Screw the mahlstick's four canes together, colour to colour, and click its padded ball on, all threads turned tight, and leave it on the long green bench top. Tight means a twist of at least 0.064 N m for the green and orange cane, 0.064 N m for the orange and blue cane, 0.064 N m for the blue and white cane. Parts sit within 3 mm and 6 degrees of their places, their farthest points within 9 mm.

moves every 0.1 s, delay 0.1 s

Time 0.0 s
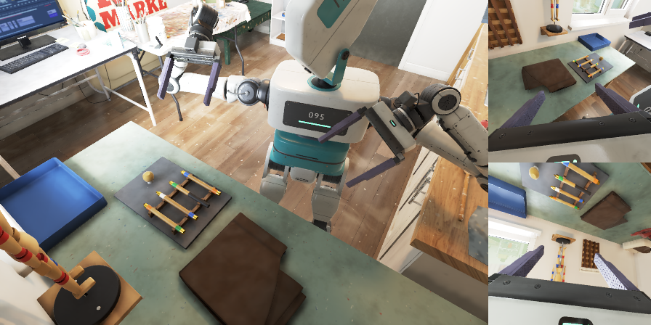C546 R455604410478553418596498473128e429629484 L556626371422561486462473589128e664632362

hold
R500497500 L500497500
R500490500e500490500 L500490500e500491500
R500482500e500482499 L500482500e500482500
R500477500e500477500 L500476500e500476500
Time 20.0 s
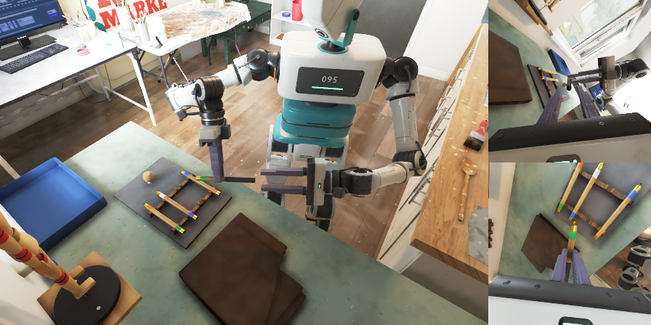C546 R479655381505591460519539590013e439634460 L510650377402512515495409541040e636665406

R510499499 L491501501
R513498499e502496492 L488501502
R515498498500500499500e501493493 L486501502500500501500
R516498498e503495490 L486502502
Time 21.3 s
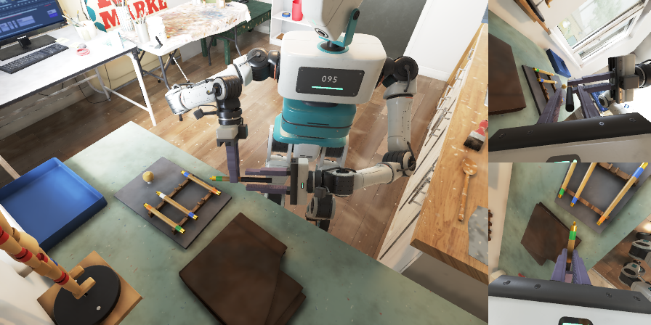C546 R491653379505591460519539590013e442631452 L499651378402511515496409541040e627664405

hold
hold
hold
hold
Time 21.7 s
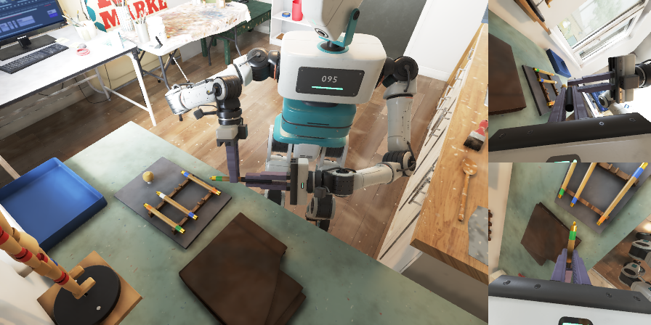C546 R491653379505591460519539590013e442631452 L499651378402511515496409541014e627664405

hold
hold
R500500500500500500526
hold
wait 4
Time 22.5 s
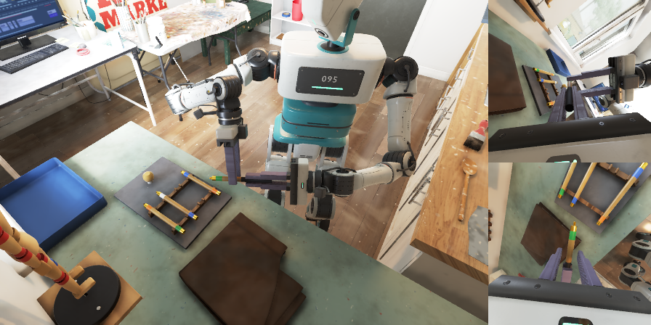C546 R491653379505591460519539590039e442631452 L499651378402511515496409541014e627664405

R500498501 L503499500503499499500
R500494503 L509499499509499499500
R498487505e497491502 L520497497518498498500
R494482507e494484506 L532496495529496496500
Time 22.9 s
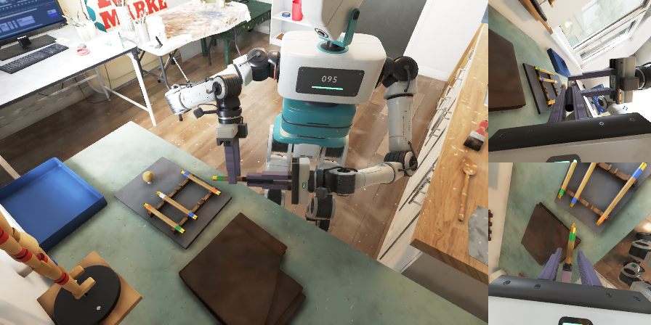C546 R491651380505591460519539590039e441629452 L502651378402511515494406532014e631664405

R486484507501503501500e494485507 L542496493536493494500
R476492504501508502500e495490509 L547496491539489494500
R466503499502512503500 L548496489538486494500
R459513494501515504500 L546497490535485495500
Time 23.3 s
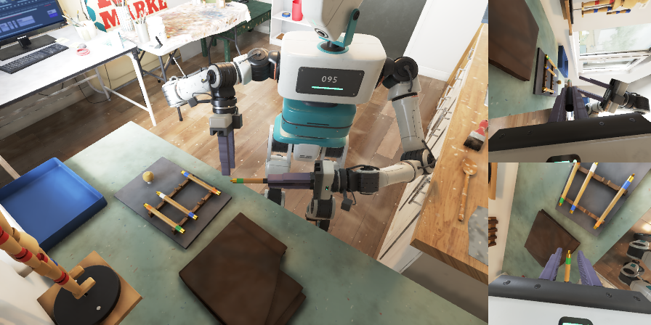C546 R485646382502592460523538589039e439625455 L518649375401513509486402486014e646663406

R454521490501516504490 L542497491532487497500
R453526488501515504500 L539498492530489499500
R454530488500514504500 L534498493528492500500
R455531487499512504500 L528498494526494501500
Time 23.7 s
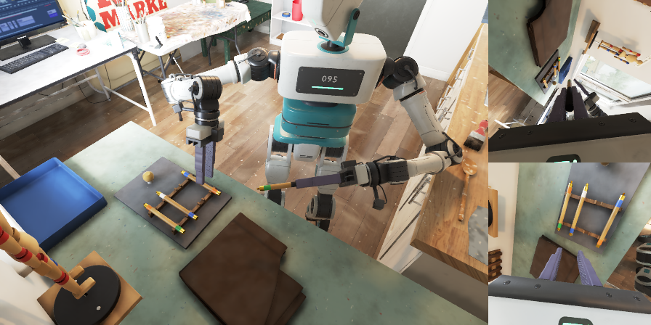C546 R463656378487592464543538582039e437626462 L539648370402517496490425434014e668656412

R457532486499509503500 L520498496525495501500
R460533486499507502500 L512499498525496501500
R465531487499504502500 L506499499524496501500
R473527489 L503500499523496501500e503499501
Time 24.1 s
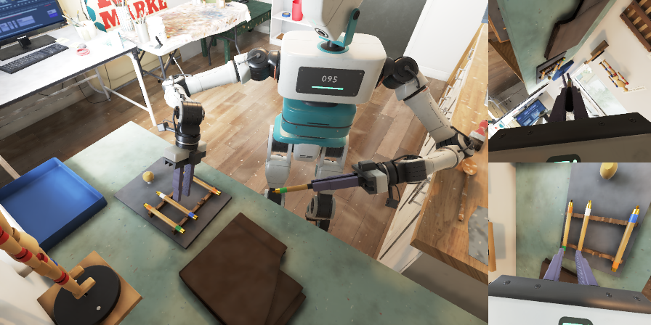C546 R447668373480592466551540576029e437628464 L546647369402518495496451413014e673654413

R482521492 L501500500519497501500
R490513495 L500501500514498501500
R496506497500501500500 L500500500508498501500
hold
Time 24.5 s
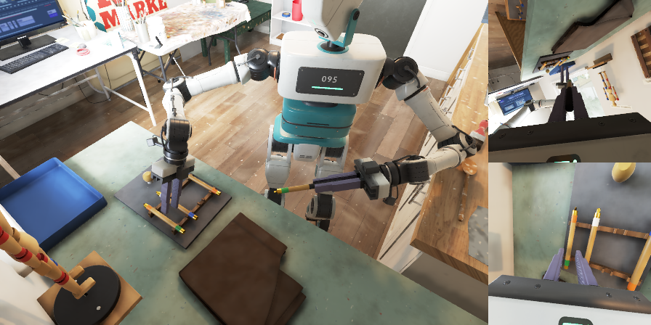C546 R438678370478591465552541575029e437630465 L547647369402518495501478402014e673653413

L500500500
R500500500 L500500500500500500500
hold
hold
R499504499499500500500
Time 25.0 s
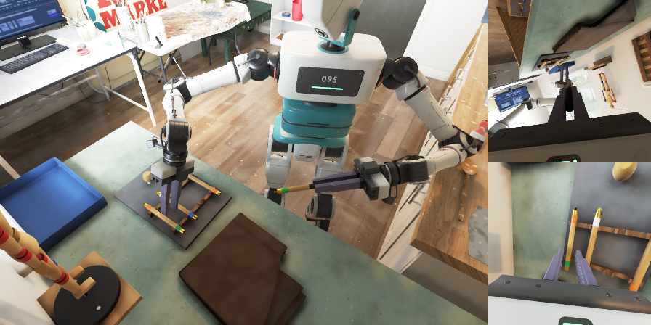C546 R438678369478591466552541575029e437631464 L547647369402518495502481402014e674653413

R498509497
R497515494e501501497
R496520492
R495519492
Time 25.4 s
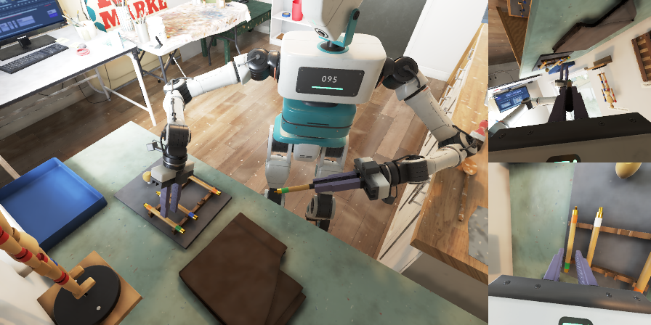C546 R437682368478591465552541575029e438631464 L547647369402518495502481402014e674653413

R496517494
R497510496
R499506498
R500503499
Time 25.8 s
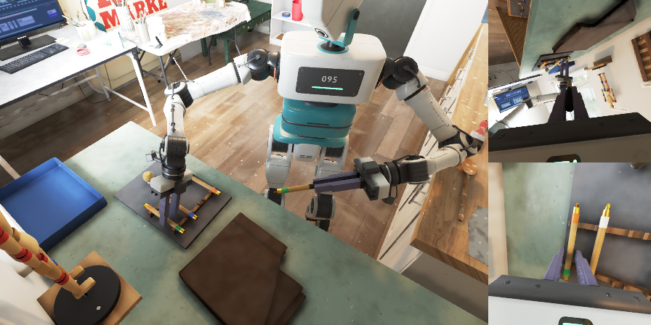C546 R435689365478591465552541575029e438634463 L547647369402518495502481402014e674653413

hold
hold
R500500500500500500479
hold
hold
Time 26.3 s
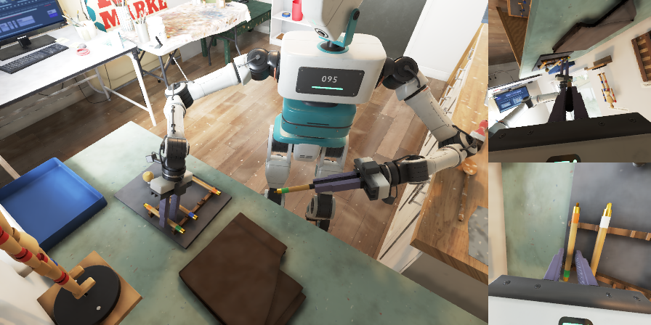C546 R435690365478591465552541575029e439634463 L547647369402518495502481402014e674653413

hold
hold
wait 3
R500496500 L505499500505498500500
R501490500 L513498500511495501500
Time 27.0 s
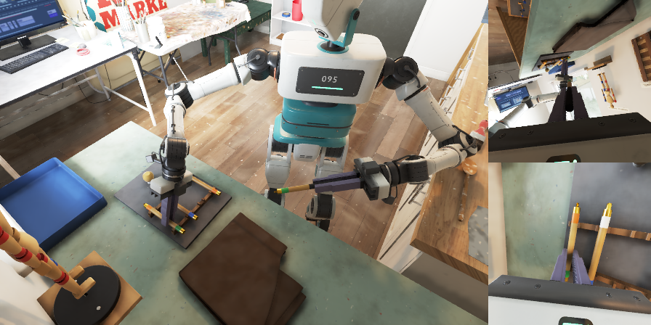C546 R435690365478591465552541575013e439634463 L547647369402518495502482402014e674653413

R503480500 L525495501521491502500
R507472499500499500500 L536494502530488503500
R518467497500495499500 L542493502535486505500
R530467496499490497500 L543493502536486506500
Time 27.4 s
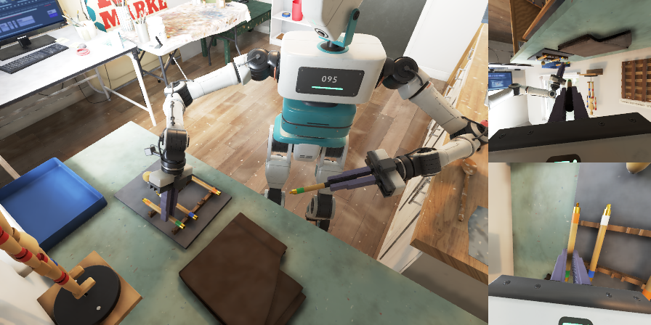C546 R439679364480591464550541576013e439632461 L562645369403518484520524405014e688644423

R538471494498485496500 L539494502533487506500
R542476494497481495500 L533494502529489506500
R546480493496480495500 L528495502525490506500
R549482492496480495500e501498495 L525496501521491506500
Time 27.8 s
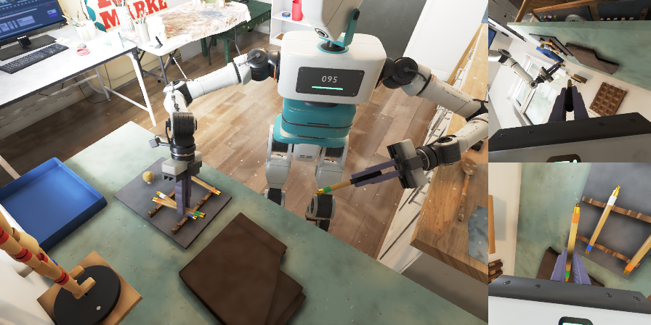C546 R454668362494590458535542584013e439631459 L576643370405519476530561427014e697635432

R551484492495481496500 L522496500519492506500
R552486493494482496500 L518497501519493506500
R553488493494482496500 L514498501517494505500
R554489494494483496500 L510498500515495505500
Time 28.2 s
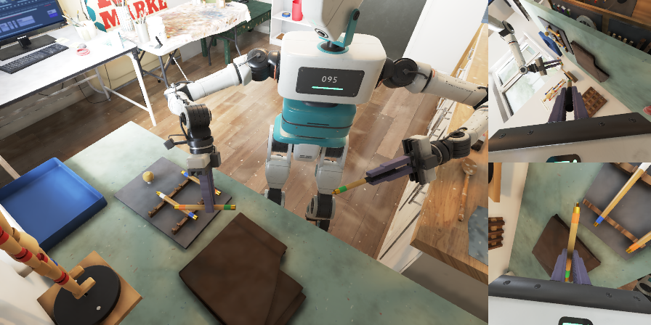C546 R477662359512587452513547587013e440631456 L585641370406519470532582453014e703627441

R555489493493485497500 L506499500512496505500
R555490494493486497500 L504499500510497504500
R555491494494487497500 L502500500508498502500
R554491494495489498500 L500500500505499501500
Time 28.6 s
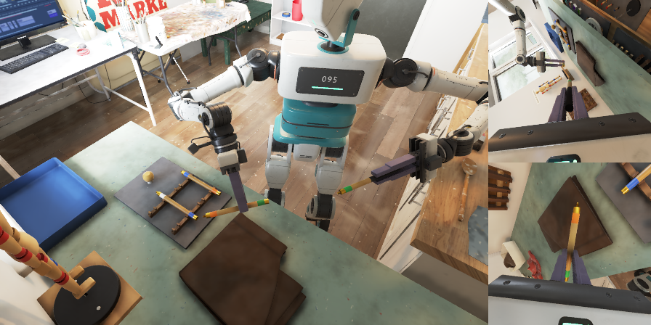C546 R501657356527581448495555583013e444634449 L587641370407518468528591470014e704622443

R554492495495491499500e516503476 L500500500503500501500
R554492496496494499500 L500500500502500501500
R553493497497496499500
R549494498498497499500
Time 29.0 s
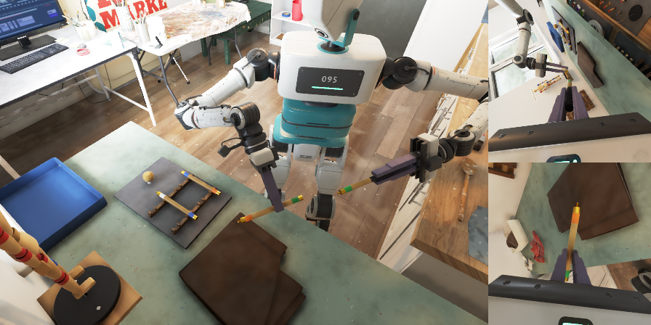C546 R524654354534577446486560578013e452636438 L587641370407519468527593474014e704621443

R541496500
R533496501
R522497502
R512498501
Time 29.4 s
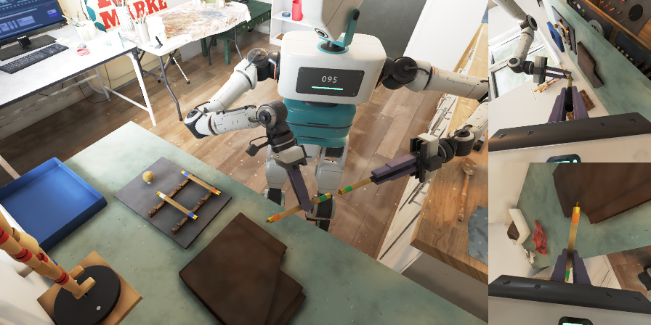C546 R541652354536576446485561577013e462637427 L587641370407519468527593474014e704621443

R505499501
hold
hold
R501500500
R502500501
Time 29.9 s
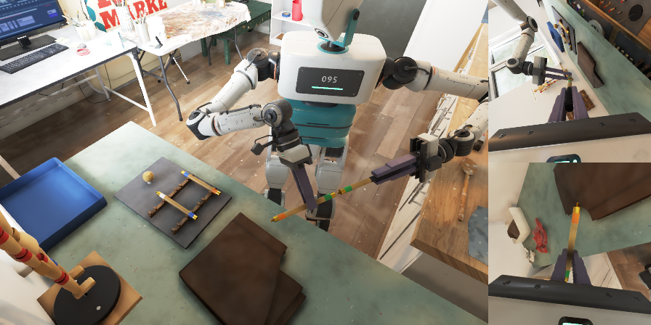C546 R543651354536576446485562577013e464636425 L587641370407519468527593474014e704621443

R504499501
R505498501
R505499502
R505499502
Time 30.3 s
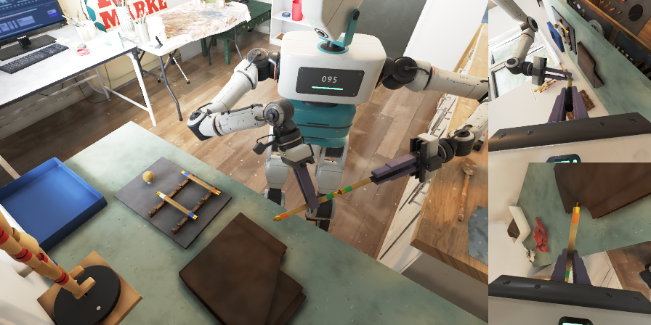C546 R545651354536576446485562577013e465636425 L587641370407519468527593474014e704621443

R505499502
R505499502
R504499501
R504499501501500499500 L500500500499500500500
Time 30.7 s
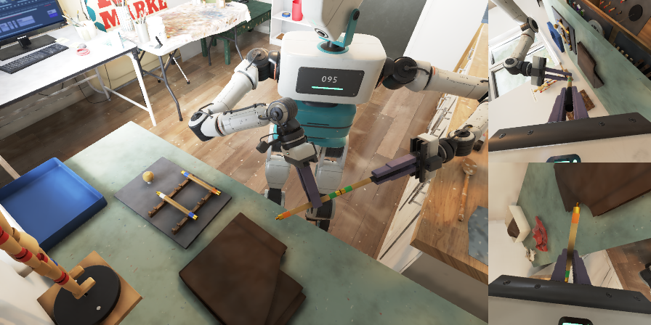C546 R547651355536576446486562577013e466636424 L587641370407519468527593474014e705620443

R504499502502500500500 L499500500490502496500
R503499502503499501500 L498500500478504492500
R503499501505499501500 L498501500464507488500
R503500501506498501500 L498501500453509484500e500499498
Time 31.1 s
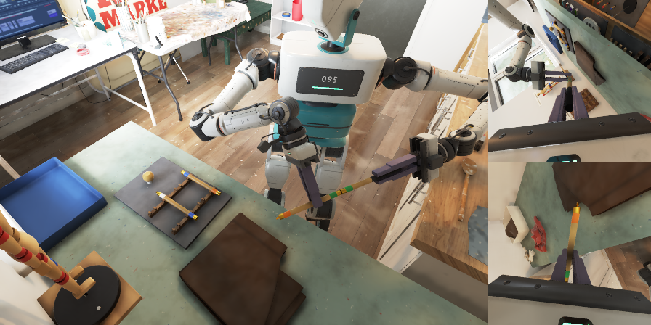C546 R547651355535578448485559579013e467635423 L588641370407519469531586459014e705620443

R503500501507498501500 L499500500449510482500
R503499502507498501500 L498500500448510482500
R502499502507498502500 L498500500447511482500
R503499502507498502500 L499500500448511482500
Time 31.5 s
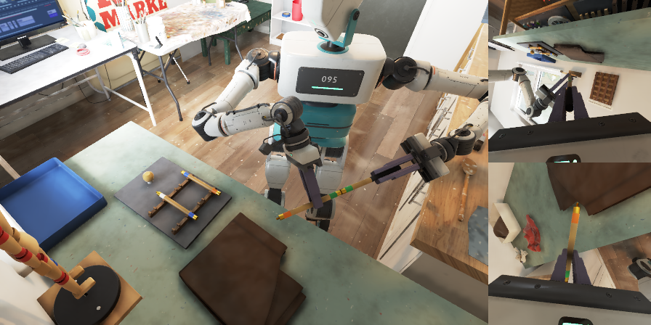C546 R547651355533584457481551584013e470632419 L588641370407519468536527411014e705620443

R503499502508498502500 L499500500448511482500
R503499501507498501500 L498500500448511482500
R503499501507498501500 L498500500448511482500
R502500502507498502500e507488494 L498501500447511482500
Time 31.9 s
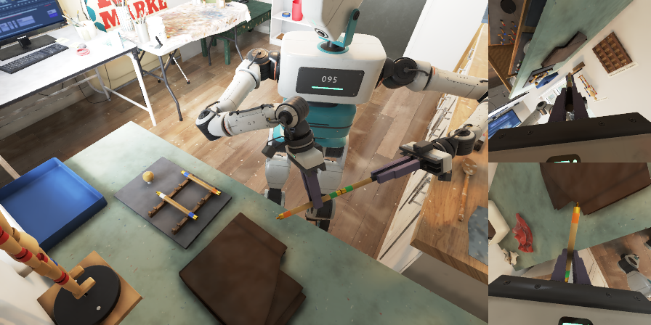C546 R547651355531589467478541589013e474629416 L588641370407519468518448416014e705621444

R503499501507498502500 L498501500447511482500
R503499501507498501500 L499500500448511482500
R503499502507498501500 L499500501448511482500
R502499502507499502500 L498501501448511482500
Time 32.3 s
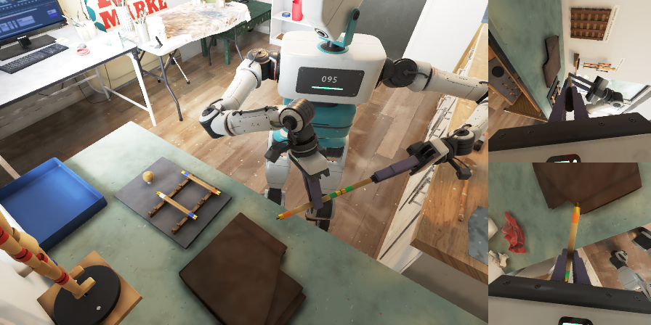C546 R547651356528593477475530592013e477624413 L588641370407519468488403477014e705623444

R502499501507498502500 L498501500448511482500
R503499501507498501500 L499501500448511482500
R503499501507498501500 L499501500448511482500
R503499501507498502500e512489495 L499501501448511482500
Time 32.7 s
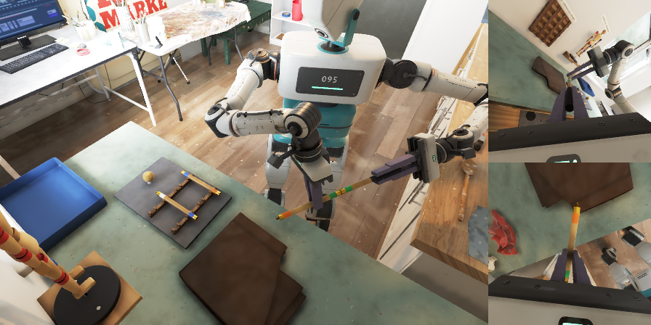C546 R547651356525596488472519594013e482621411 L588641370407519468466422553014e704625444

R503499502507499502500 L499501501448511481500
R503498502507499501500e511486496 L499500500448511481500e499507500
R503498501507498501500 L499501500448511482500e495522502
R503498501507498502500e514486496 L499501500448511482500
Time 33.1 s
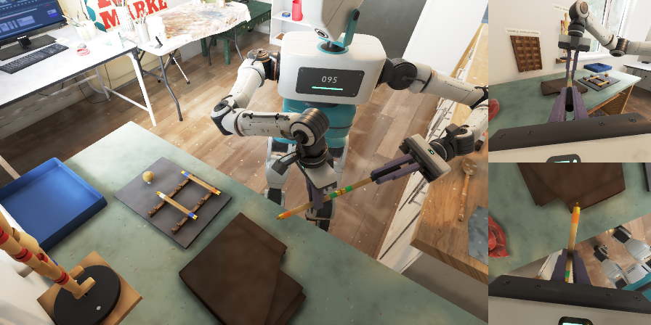C546 R547651356522598498470508595013e487616409 L588641370407519468466492594014e704629445

R503499501507499502500 L499502500448511482500
R502499501507499501500e513486497 L499501500447511482500
R502499501507499501500 L499501500447510482500
R502498501507499502500 L499501500449510483500
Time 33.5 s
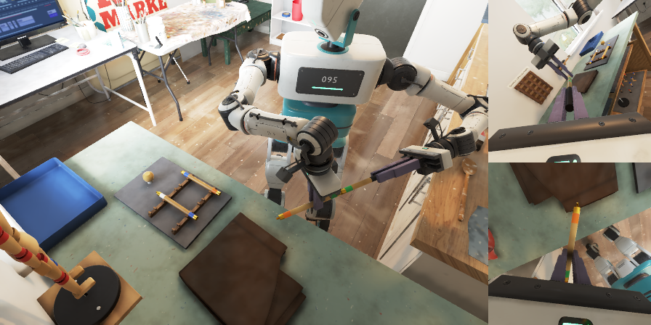C546 R547651356518598510467497594013e493611407 L588641370407519469489568573014e701641446

R502499501506499501500e514490499 L499501500459508486500
R502499501504499500500 L499501500470506490500
R502498501 L498501500483503494500
hold
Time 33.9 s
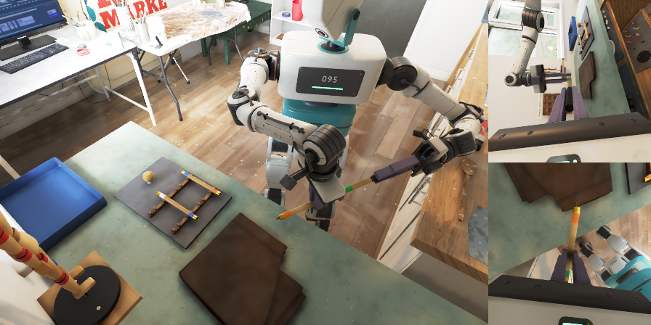C546 R547651357515597518466488593013e499607406 L588641371407519468514598517014e697650447

L499501499
hold
R503499500501500499526
hold
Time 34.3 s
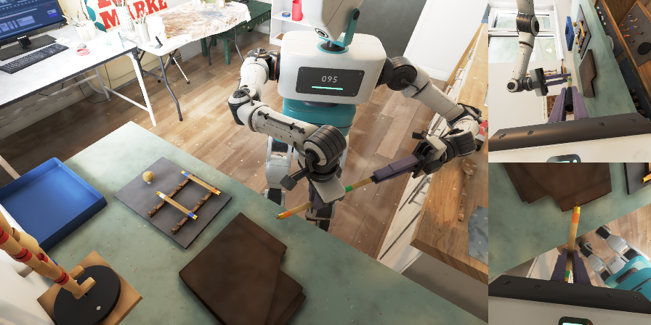C546 R547651357515597518466488593013e499607406 L588641370407519469514598515014e696650447

R503499501500500499500
hold
hold
hold
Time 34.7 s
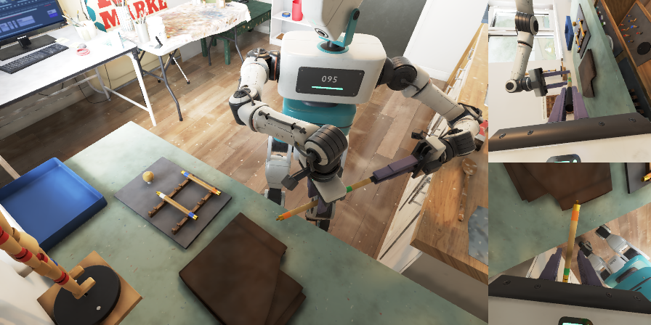C546 R547651357515597518466488593039e500606406 L587641370407519468515598515014e697650446

L500499500501500501500
R500500500499501499500 L500499500510498504500
R500500499497501499500 L500500500522495508500
R499500499495501499500 L500500500536493513500
R499500500494501498500 L500500501546491517500e510477499
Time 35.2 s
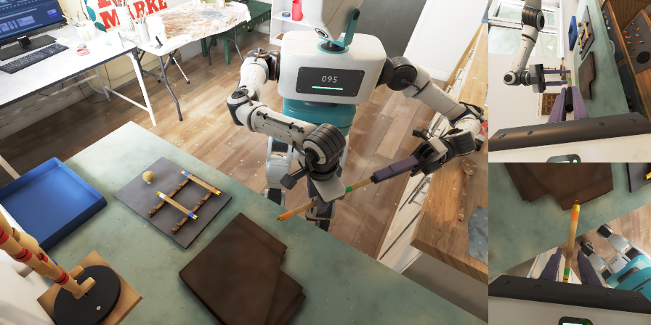C546 R547651357517597516466490594039e498607407 L587641370407519468508594532014e698648446

R500501500493501497500 L500499500550490518500
R501501500493502497500 L500499500551490518500
R501501499493502498500 L500500500551490518500
R500501499493501498500 L500500500551489518500
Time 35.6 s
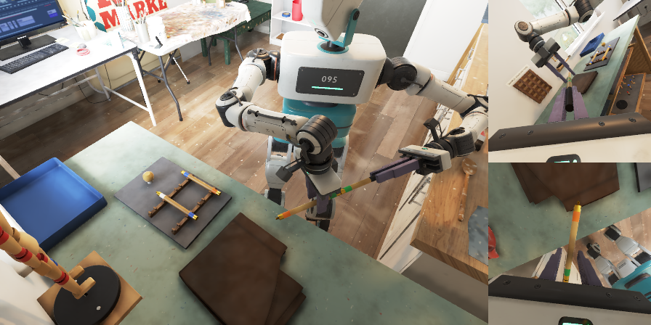C546 R547651356520598506468501595039e490610408 L587641370407519469481548586014e702638446

R500501499493501497500 L500499500551489518500
R500501500494501497500 L500499500551490518500
R501501500494502498500 L500500500551490518500
R501501499493502498500 L500500499551490518500
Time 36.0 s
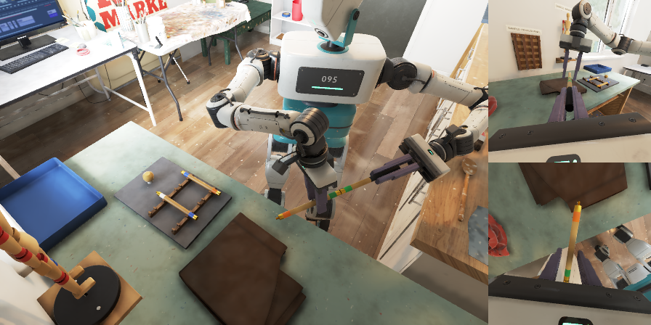C546 R547652356524597494471513595039e482613411 L587641370407519468463459584014e704628444

R501501499493501497500e484503506 L499500500551490518500
R500501499493501497500 L500500500551489518500
R500501499493501497500 L500500500552489518500
R501502499494502498500 L500500500552490518500
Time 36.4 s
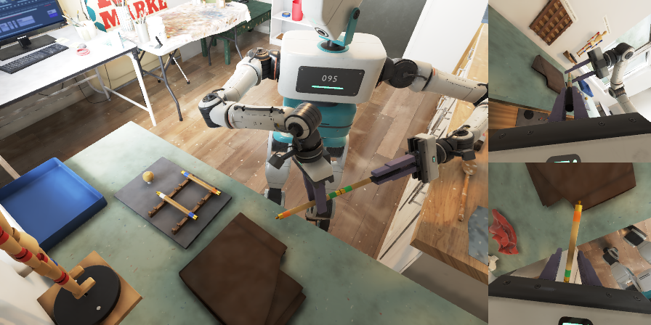C546 R548652356527595484473523593039e477614413 L587641370407519468471410532014e704625444

R501501499494502498500 L500499500551490518500
R501501499493501497500 L500500500551490518500
R500501499493501497500 L499500500551490518500
R500501498493502498500 L499500500551490518500
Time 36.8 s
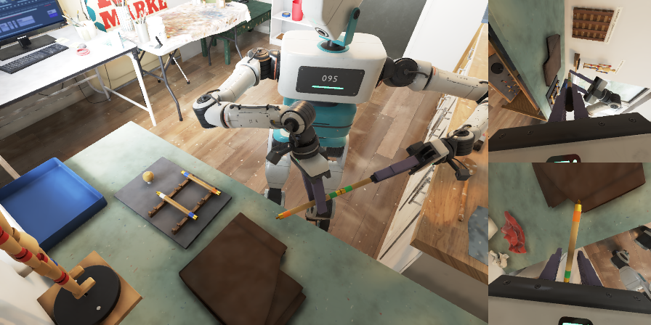C546 R548653355530592474476534591039e472617416 L587641370407519468497410456014e704622444

R501501499493502498500 L500499500551490518500
R501501499493501498500 L500499500552490518500
R500500499493501497500 L500500500552489518500
R500500498493501497500 L500500500552489518500
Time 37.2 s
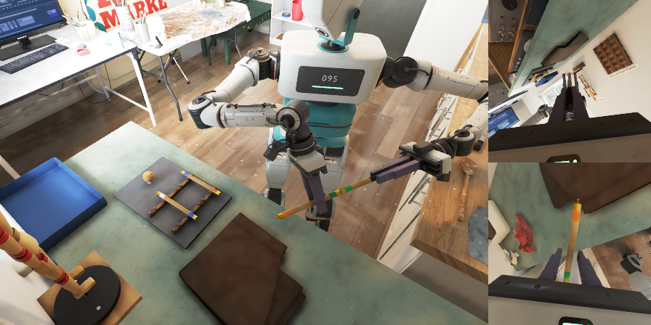C546 R548653355532587463480544587039e468620418 L587641370407519468525470408014e704621443

R501500499493501498500 L500500500551490518500
R501500499494502498500 L500500500551490518500
R501500499494502497500 L500500500551490519500
R500500499493501497500 L499499500550490518500
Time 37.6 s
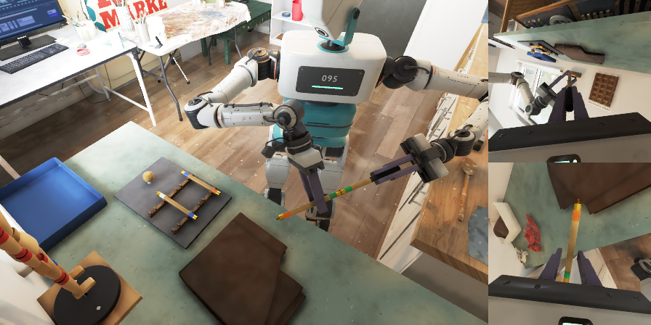C546 R549653354534582454483554583039e464622421 L587641370407519468537549421014e705620443

R500500499494501498500 L499499500541492514500
R500500499496501499500 L499499500529494510500
L500500500516497506500
hold
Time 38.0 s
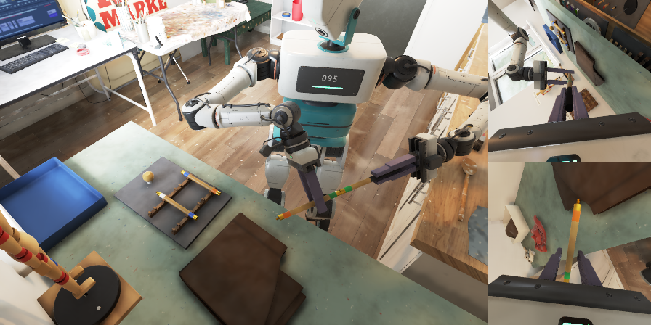C546 R549653354536577446487561578039e462625424 L587641370407519468529591470014e705619443

hold
R500499500500500500469
hold
hold
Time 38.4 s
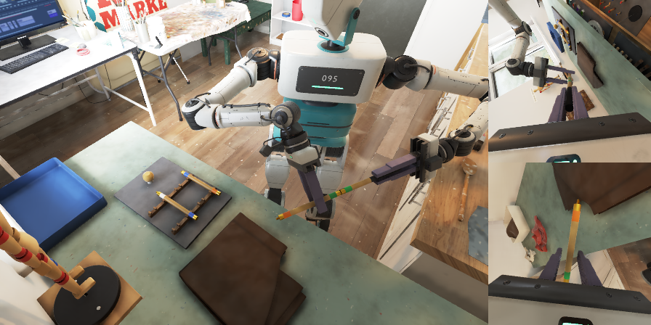C546 R549653354536576446487561578039e462625424 L587641370407519468528593474014e705619443

hold
hold
hold
hold
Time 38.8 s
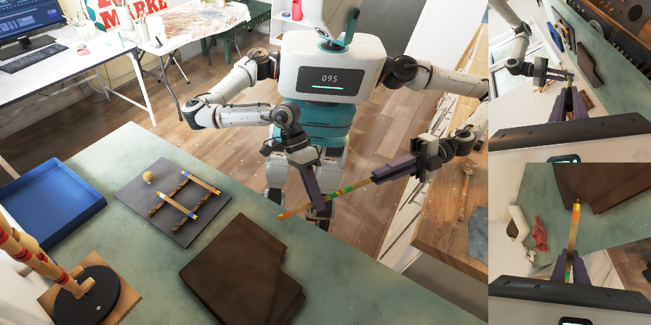C546 R549653354536576446486561578014e462625424 L587641370407519468528593474014e705619443

hold
R500500500502500500500 L499500500490502497500
R500500500503500501500 L499500500477505493500
R500501500505499501500 L500499500464507488500
R500501501507499501500 L500499500454509484500
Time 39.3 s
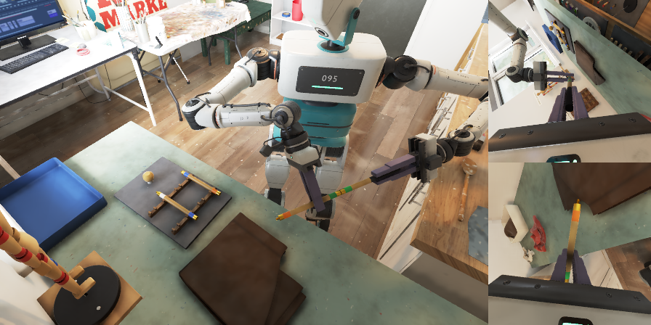C546 R549653354535578448485559579013e462624423 L587641370407518468531585458014e704619443

R500501501507499502500 L499499500449511483500
R500501501507500502500 L500500500448511483500
R500501501507499502500 L500499500448511482500
R499500501507499502500 L499499500448511482500
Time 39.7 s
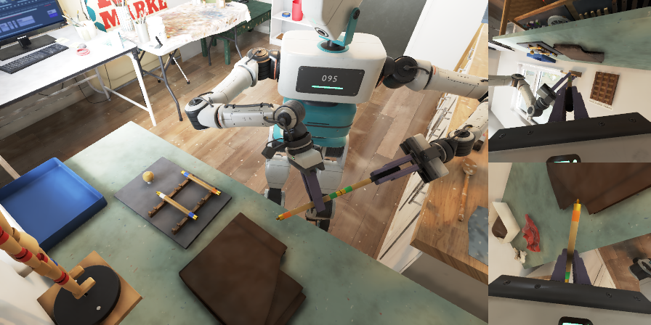C546 R549653354533585458481549585013e467621420 L588641370407519468535516408014e705620443

R499501501507499502500e509491493 L499499500449511483500
R500501500507499502500 L499500500449511483500
R500500501507499502500 L499499501448511483500
R500500501507499502500 L499499501448511483500
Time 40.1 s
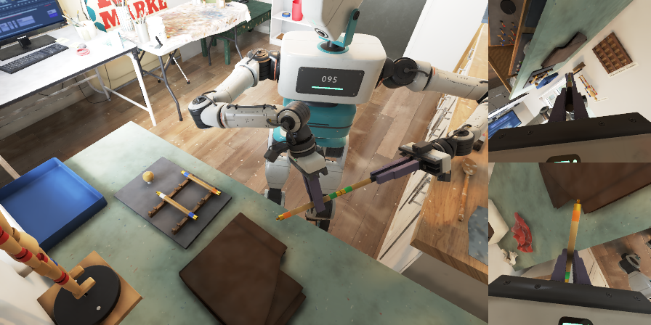C546 R548654355531590468478539589013e470618417 L587641370407519468515439422014e704622443

R500500501507499502500 L499499500449511483500
R500500500507500502500 L499500500449512482500
R500501500507500502500 L499500500448512482500
R500500501506499502500 L499500501448511483500
